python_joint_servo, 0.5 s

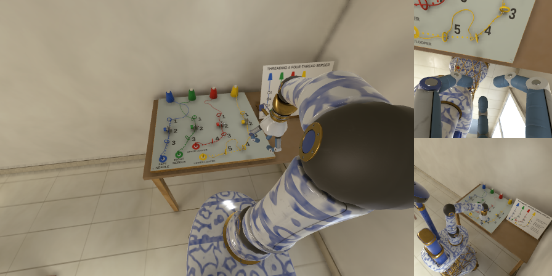R joints 15 -3 -10 121 0 61 84, 353 -133 934, 1 1 -100, -32 -95 -2, 40, tips 0 -28 133, 24 14 133, -24 14 133. Torso joints 408. Base. Head -6 51. Camera 15 142 1426, 62 -7 -78, -11 -99 0
arm.servo_j([0.262, -0.056, -0.172, 2.119, 0.008, 1.071, 1.459])
arm.gripper.move(0.040)
arm.move_thumb(0.000, -0.028, 0.133)
arm.move_index(0.024, 0.014, 0.133)
arm.move_middle(-0.024, 0.014, 0.133)
torso.move(0.408)
base.move(0.000, 0.000, 0.000)
head.move(-0.113, 0.897)

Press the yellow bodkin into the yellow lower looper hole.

arm.servo_j([0.399, 0.033, -0.315, 1.984, 0.015, 1.113, 1.385])
arm.move_middle(-0.025, 0.014, 0.133)
head.move(-0.111, 0.897)
